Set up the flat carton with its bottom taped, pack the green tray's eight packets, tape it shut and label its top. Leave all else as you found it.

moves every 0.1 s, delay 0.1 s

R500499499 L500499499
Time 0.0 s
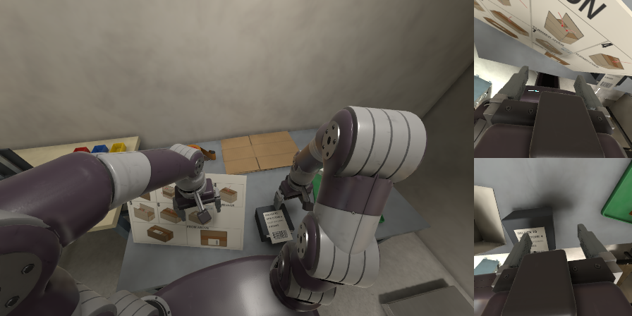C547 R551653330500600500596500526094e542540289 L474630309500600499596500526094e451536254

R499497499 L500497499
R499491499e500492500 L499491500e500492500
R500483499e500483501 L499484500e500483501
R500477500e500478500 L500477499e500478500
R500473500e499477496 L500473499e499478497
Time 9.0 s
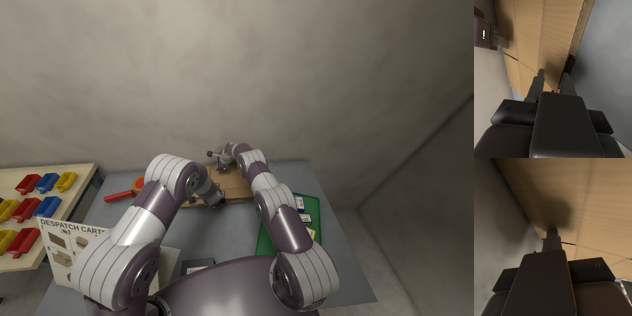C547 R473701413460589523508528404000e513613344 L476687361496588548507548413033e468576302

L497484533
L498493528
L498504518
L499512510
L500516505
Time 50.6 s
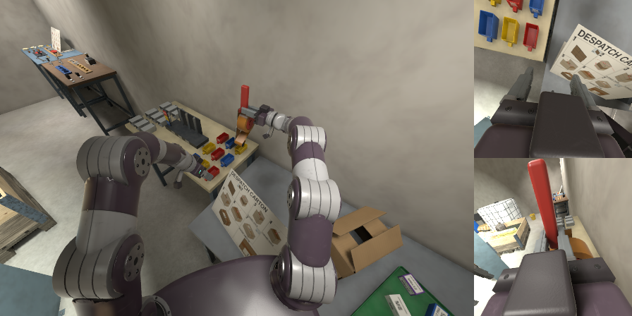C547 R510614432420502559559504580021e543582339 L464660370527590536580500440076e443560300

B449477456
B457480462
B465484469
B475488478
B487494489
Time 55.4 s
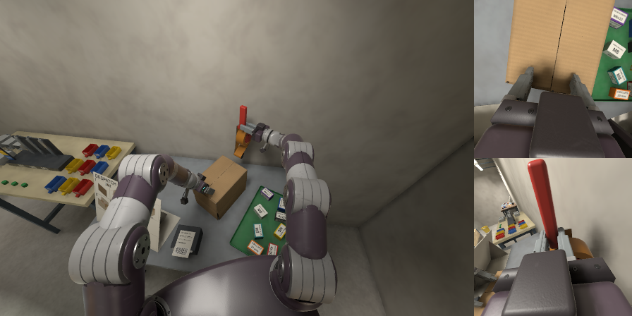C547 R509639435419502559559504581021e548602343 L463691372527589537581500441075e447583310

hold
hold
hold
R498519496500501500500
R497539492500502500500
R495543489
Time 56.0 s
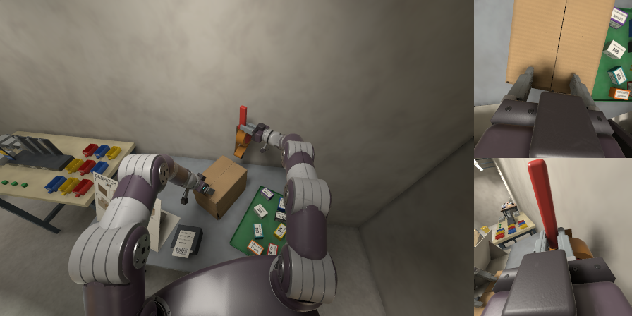C547 R508645434420502559559504580021e547606343 L463691372527589537581500441075e447583311

R493533489
R489519485
R487504483
R490487486500500500500
R492476490499498501500 L500505498500500500500
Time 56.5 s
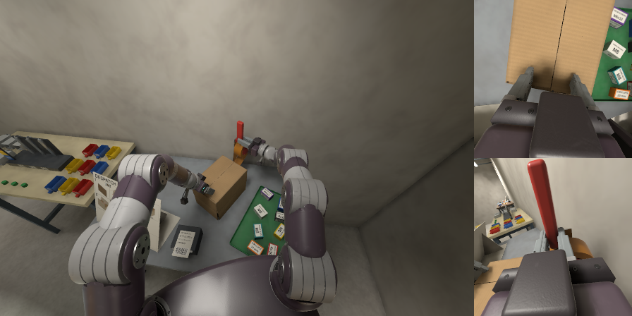C547 R505657428421502561561500579021e545609342 L463691372527589537581500441075e447583310

R491470489500498500500
R488471485503498498500
R478477472509498494500
R469485460514498490500
R466495456513498490500
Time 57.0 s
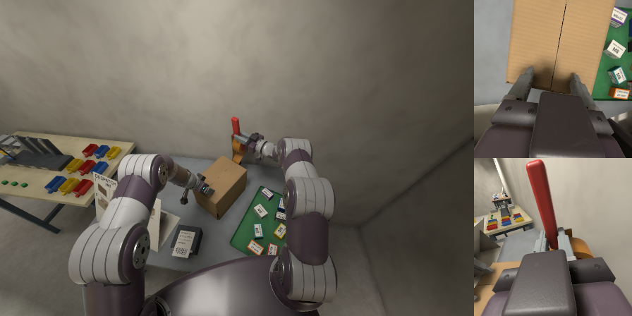C547 R500645421421503562561485578022e542593337 L463691372527589536581500441075e446583310

R469502460510498492500 L499504499500500499460
R478507472506498495500 L496497504500501497460
R488507486504498495500 L492491513499501492460
R492508489504499495500 L487488534498500482465
R492509487505500495500 L482492547497498475500
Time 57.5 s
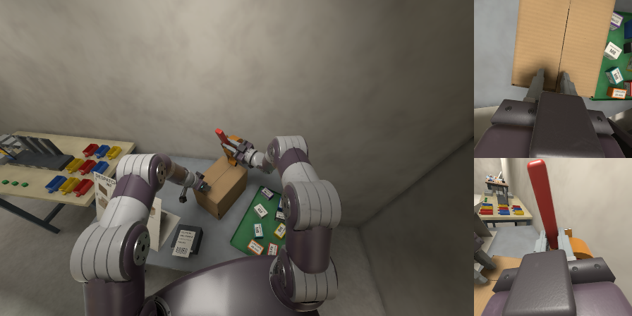C547 R487643406421501561556459572021e535586332 L462690375533587536580495440035e444584312

R490510486505500494500 L482501540497498477500
R490510486504499495500 L486507527498498484500
R492508487502499497500 L494508514499498492500
R495507490500499498500 L499506504501499497500
R498505493
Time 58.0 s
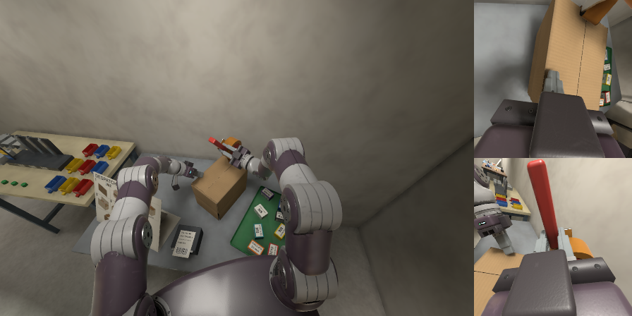C547 R483646399421500562551444565021e533586329 L455691392558574533575466444000e432604319

L502505500500500500500
R500504500
hold
R499505498
R493506488499499499500
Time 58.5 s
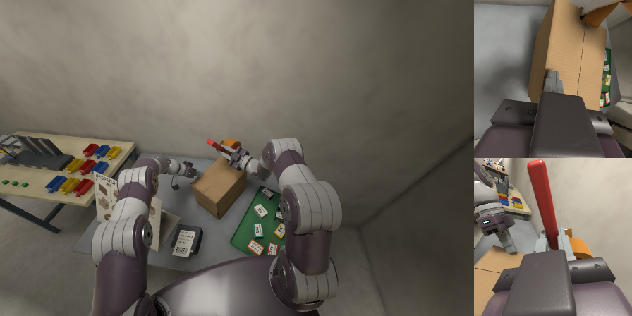C547 R482646399421501561550443565021e532587330 L455691393559573533575466443000e431606321

R485508475500499498500
R474509462501499498500
R466510452502499497500
R462511447502499496500
R461510445502498497500
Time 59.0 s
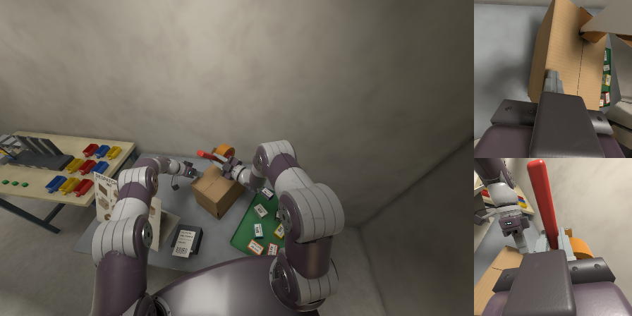C547 R472649384421500562547434559021e524585324 L454691393559573533575466443000e431606320

R460510444501498497500
R460510444501498497500
R461511446502498497500
R463510448501498498500
R467508453500498499500
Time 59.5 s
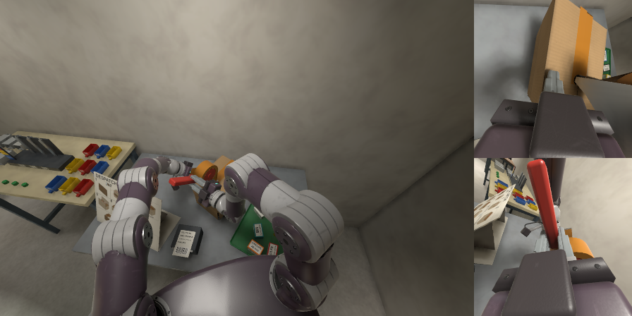C547 R451652356421500562540424551021e505585310 L455691393559573533575466443000e431606321

R472506459498498500500
R479507469498499500500
R486509479498499500500
R496507495501499500500
R506508507
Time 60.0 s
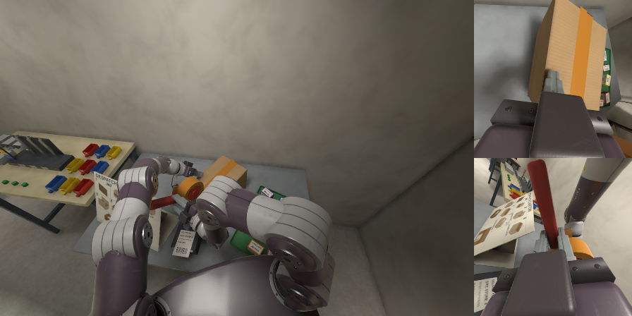C547 R437656337421502561538423551021e493588296 L455691393559573533575466443000e431606321

R509510509
R506512506
R503513502
R502514501
R502514501
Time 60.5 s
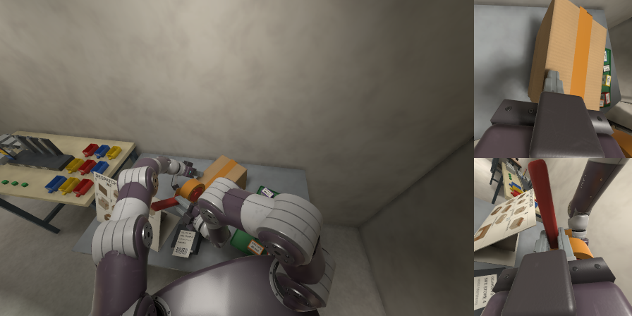C547 R439663339420501560538423552021e492594299 L455691393559573534575466443000e431606320

R504511502501501499500
R511496512493501505500
R517481522485500511500
R518479523485500512500
R515483519488501510500
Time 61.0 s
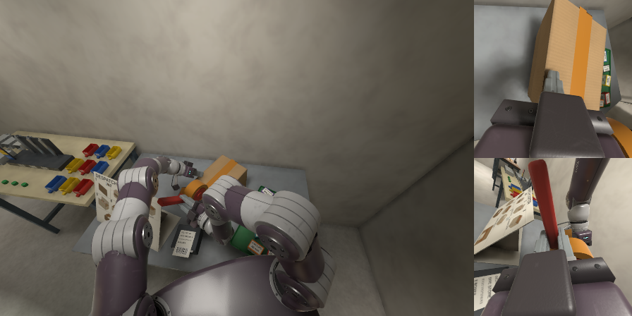C547 R443664344420503560544434561021e496595304 L455691393559573534575466443000e431606320

R512487516491501508500
R507491510494500505500
R491499487506500497500
R478501466515500490500
R487489464512500492500
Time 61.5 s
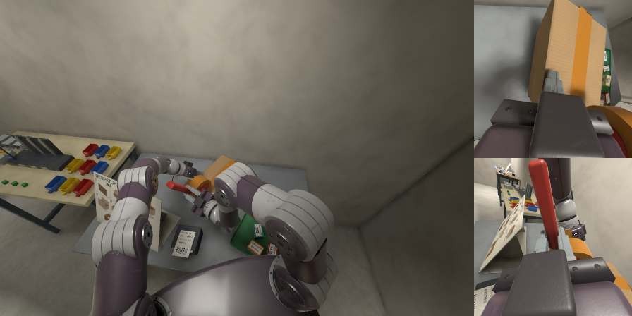C547 R446659348420502560551448569021e499590306 L454691393559573534575466443000e431606320

R506471474
R529458485498499502500
R547451492495499505500
R561454499495499506500
R569463504497500505500
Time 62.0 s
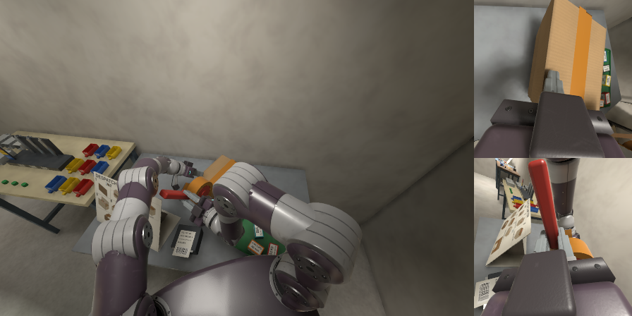C547 R454644336420504560548442566021e506574296 L455691394559573534575466443000e431606320

R571478510499500503500
R564491513500500502500
R540498509
R515499503
hold
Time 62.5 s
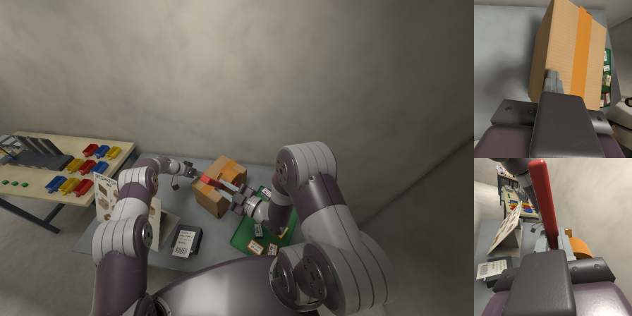C547 R485634339420502560550448569021e532565300 L454691393559573534575466443000e430606320

hold
hold
hold
R501499500
R501500500
hold
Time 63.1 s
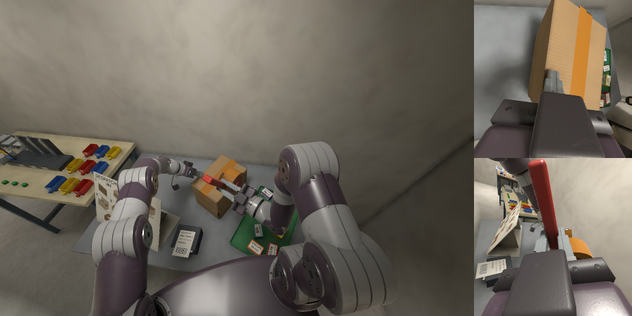C547 R486634340420502560550448569021e533565301 L454691393559573534575466443000e431606320

hold
Re496498518
hold
R513504510500507491500 L501501498
R536511529499519476500 L501494498
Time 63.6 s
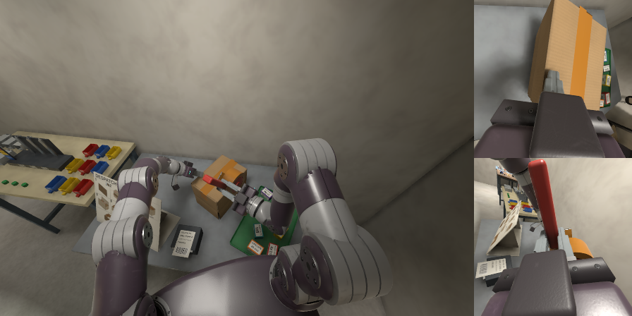C547 R486634340420502560550448569021e533565303 L455691393559573534575466443000e431606320

R554516540495525468500 L499479493
R562517540490526468500e505467492 L493459486e500483496
R565517536486525471500 L483452473497499503500
R565518533482525475500 L472456457492497509500
R565518529478525481500 L465466446488496513500
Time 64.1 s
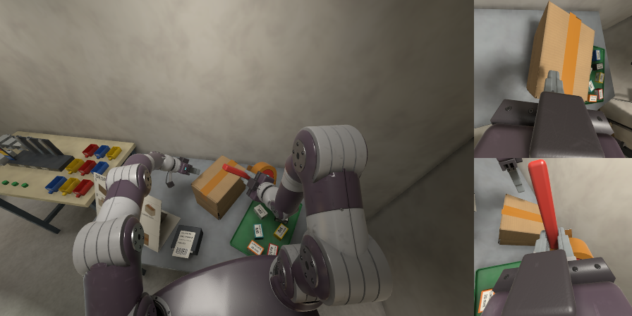C547 R513645358462546580544433559021e536551296 L451678387557575533576466445000e430594313

R566517525476525487500 L459477440487496514500
R565517522477521491500 L457486436488495514500
R563517519479514492500 L456490435488494513500
R555514515484507493500 L462493443490495511500
R540510509489503495500 L473496458493496508500
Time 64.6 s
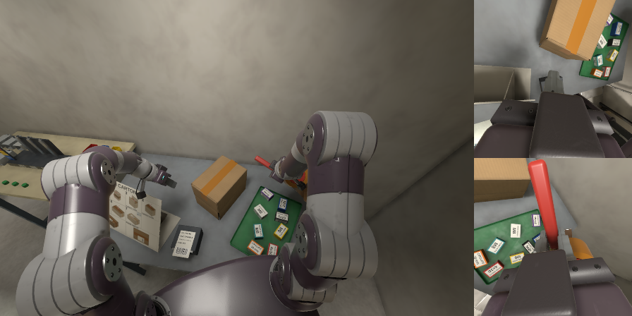C547 R548655372504581559554449567021e542549302 L429666357535591521588476459000e427568295

R531506505492502497500 L481497469494497506500
R529505504493502498500 L482498472495498505500
R529506503493501498500 L482498473496498505500
R536507503492501498500 L478499467495496506500
R551512503487501499500 L468499453494493508500
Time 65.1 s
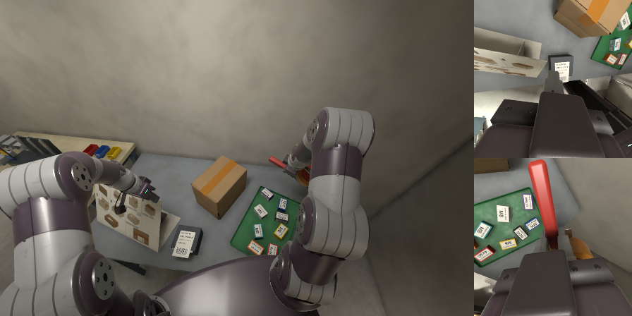C547 R564661377510590543555459573021e548554311 L417665339524596514592482466000e426561286

R563517502483501501500 L460500440493491510500
R566519498482501502500 L457503435492490510500
R564519492483501502500 L457510436492489509500
R561519483482501504500 L459520440493489509500
R549516480484500505500 L467524451494492507500
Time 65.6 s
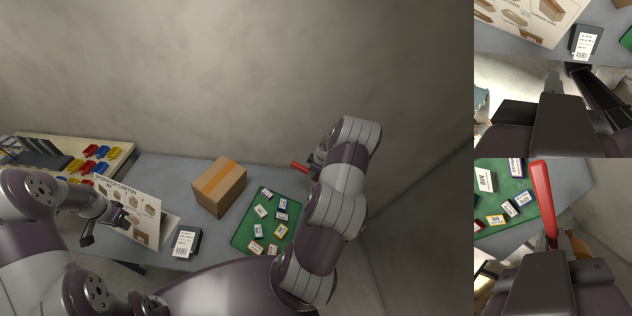C547 R595670377505599515557485580021e566568322 L396667310507600505598494484000e421556273

R526508486492500503500 L483514473496496504500
Re507502505 L494504490
R500497498499500498500
L498500498500500501500
hold
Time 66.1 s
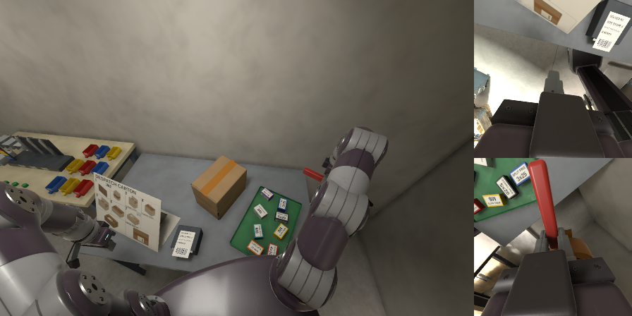C547 R608675372499600501558500581021e576577325 L388673297501600500600499491000e416558271

Re501497504
hold
hold
R499497499499500498500
hold
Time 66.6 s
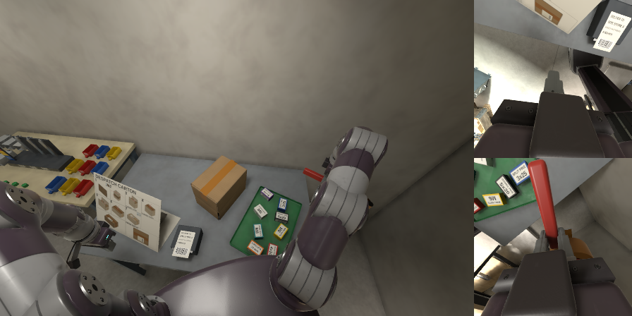C547 R608675372499600501558500581021e576577325 L388673297500600500600500491000e416558271

hold
hold
hold
R499496498 L500500497
hold
R499497498 L499499498
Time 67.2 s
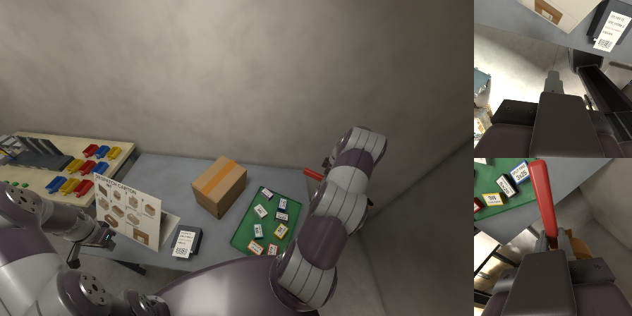C547 R608675372500600500558500581021e576577325 L388673297500600500600500491000e416558271

hold
hold
hold
B502504504
B507513512
B513525521
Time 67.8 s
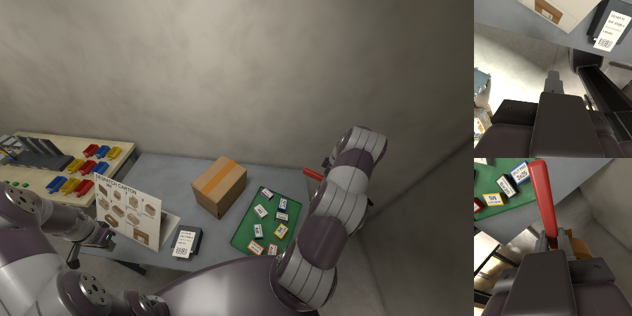C547 R607675372500600500558500581021e575577326 L388673297500600500600500491000e416558271

B519536530
B523544538
B526551544
B528555548
B529557549
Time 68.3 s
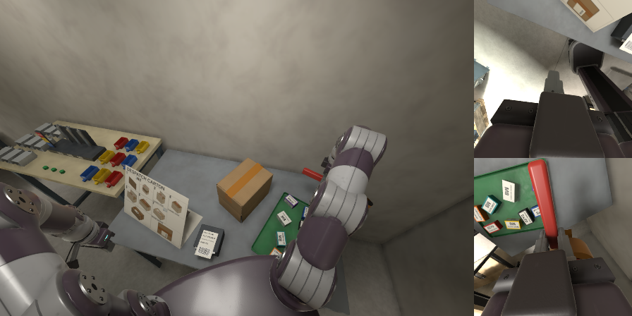C547 R607675371500600500558500582021e575576325 L387674297500600500600500491000e416558270

B528556549
B527554547
B524548542
B521541535
B516531528
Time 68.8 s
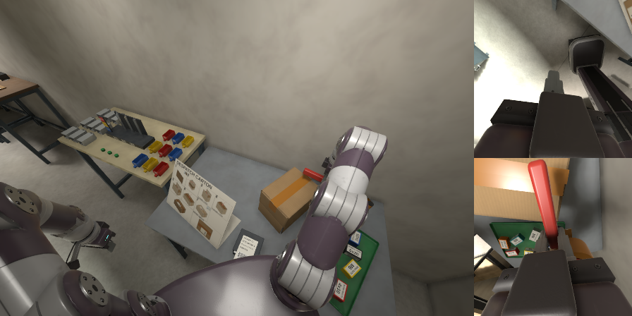C547 R608675371500600500558500582021e577577325 L389674297500600500600500491000e418557270

B511521519
B506509509
B506504505
B513506511
L500500501 B524511521
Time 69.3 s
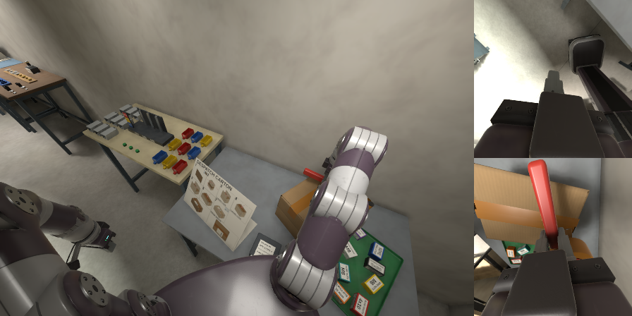C547 R609675371500600500558500581021e577577326 L389673297500600500600500491000e418557271

B535517531
B544522539
B551526545
B555528549
B556530551
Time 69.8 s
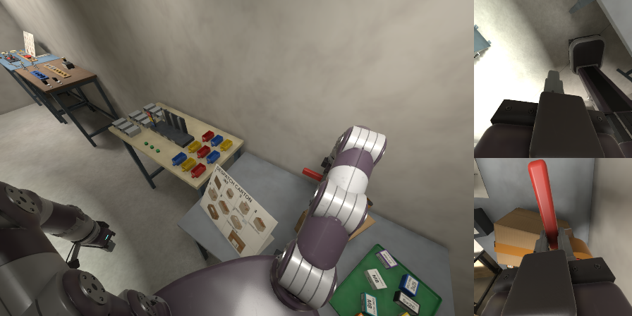C547 R607675372500600500558500582021e576576326 L388674297500600500600500491000e416558271

B556530551
B554528548
B549525544
B542521538
B534517531
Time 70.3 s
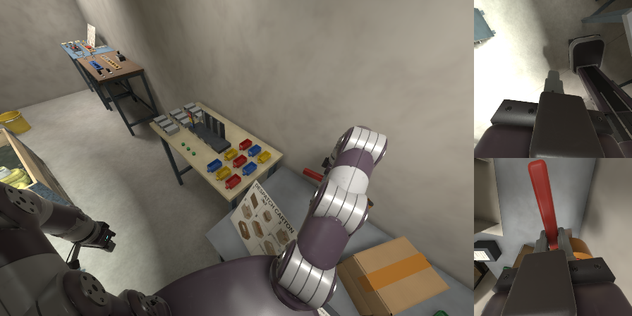C547 R608675371500600499558500582021e577576324 L388674296500600500600500491000e417558269

B524512522
B513506512
hold
hold
hold
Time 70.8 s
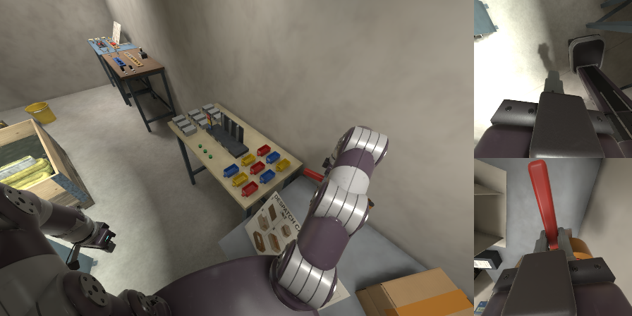C547 R609675370500600500558500581021e578576324 L389674296500600500600500491000e418557269

hold
hold
hold
hold
hold
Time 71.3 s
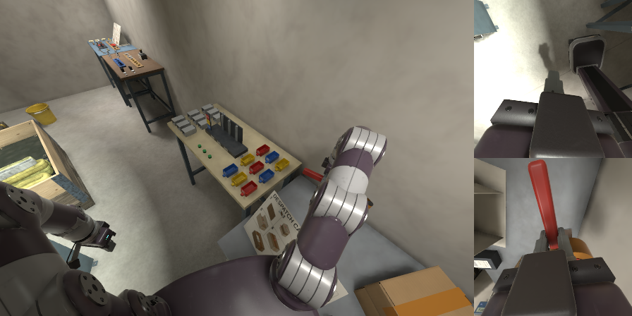C547 R608675372500600500558500581021e576577325 L388674297500600500600500491000e417558270

hold
hold
R499524499
R498550498
R498562497
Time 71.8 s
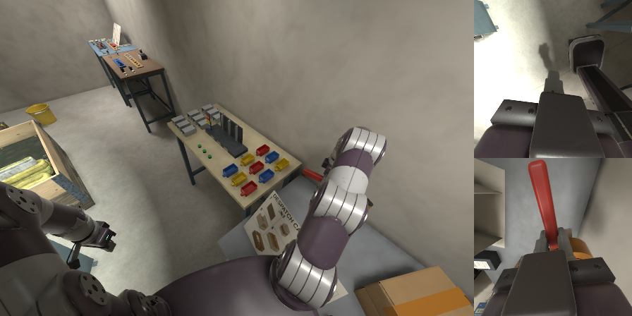C547 R608679372500600500558500582021e577579327 L388673297500600500600500491000e417558271

R499561497
R499561496
R499561496
R499558497
R498554497
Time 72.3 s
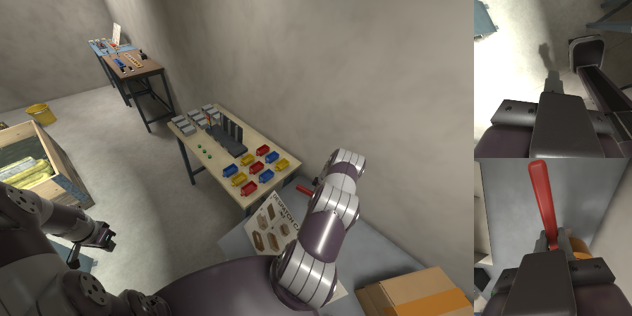C547 R607714371499600499558501582021e581605333 L388673297500600500600500491000e416558270

R499543497
R499530498
R500514498
R499504498500500499535
R499499499
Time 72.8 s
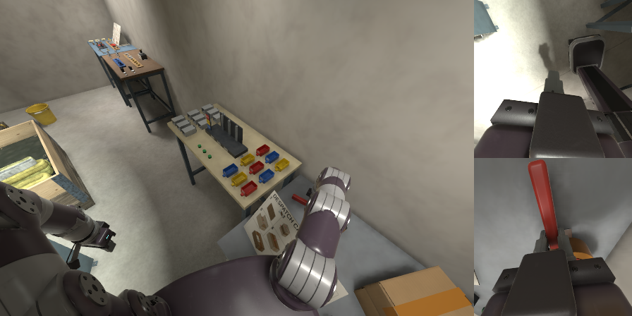C547 R607735370500600500558500582021e581624333 L388673297500600500600500491000e416558270

R499499499500500500500
hold
hold
R500498499
R500494499
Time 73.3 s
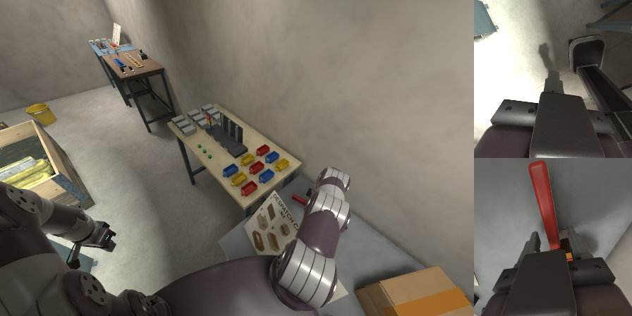C547 R607735371500600500558500582056e581625333 L388673297500600500600500491000e417558271

R500479499
R499463498
R499450499
R499447499
R499465498
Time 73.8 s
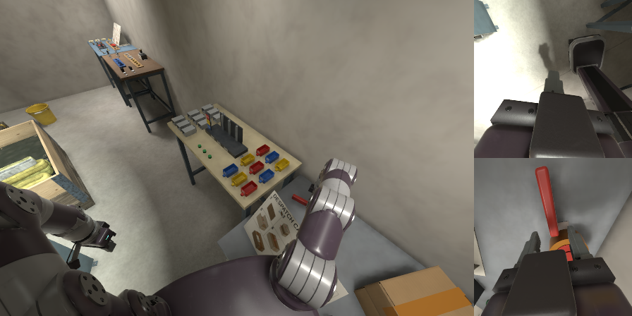C547 R607721371500600500558500582056e581611333 L388673297500600500600500491000e416558271

R499487498
hold
hold
hold
hold
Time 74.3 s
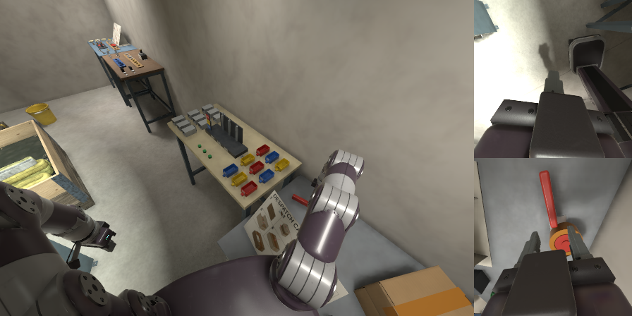C547 R607712371500600500558500582056e581603332 L388673297500600500600500491000e417558271

R495477502511509494500 L502497508505496505510
R490457504522517489503 L505494518510493510513
R485456503522516490500 L504494518513493511500
R482467502517511494500 L503494515515493510500
R482473503515509497500 L502495515515494510500
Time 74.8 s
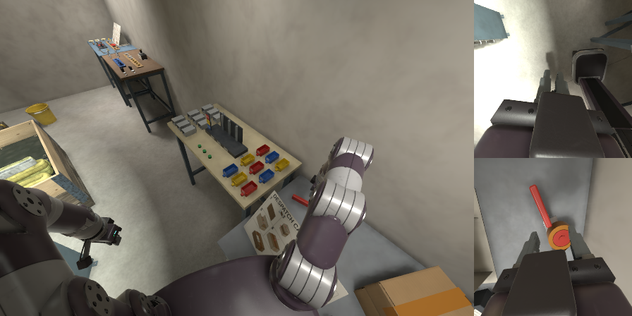C547 R603699372514597522570475567059e575585328 L390672303488599511599512500013e422556269

R485476503513508498500e490488495 L502495515514495509506e515503490
R485480503512506499500e493490498 L504495513513496506500e517507487
R485482502511504500503 L504495511512496505500
R484483501511504500500 L504496510511497505500
R484484501511505500500 L503496510511497505500
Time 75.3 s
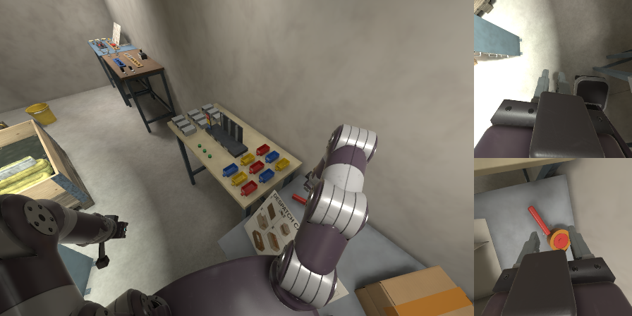C547 R595686374522588542576457549062e568573324 L391669311472590533596525514019e429556264

R487486501509504500500e494495499 L502496508510497504500e508506494
hold
R499498499501500500500
L500499500
hold
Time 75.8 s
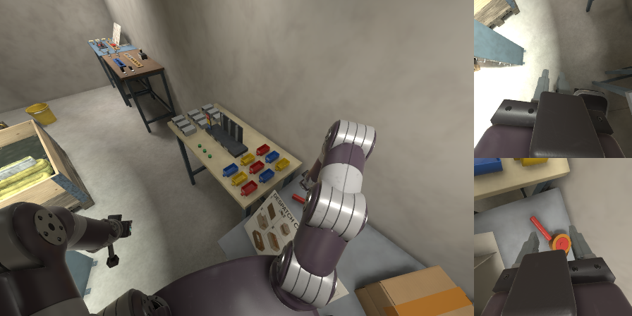C547 R590681375525582552578452539062e564569323 L392667314466584543594528521019e432558263

R497497499502501500500 L500499501502500501506
R483484501512504501500 L502495509513497504500e499502504
R468470503522506503503 L505491519525495507506e496506513
R458464504528506506500 L507489523531495506500e491514522
R454464504529503508500 L508488524533497505506e488522529
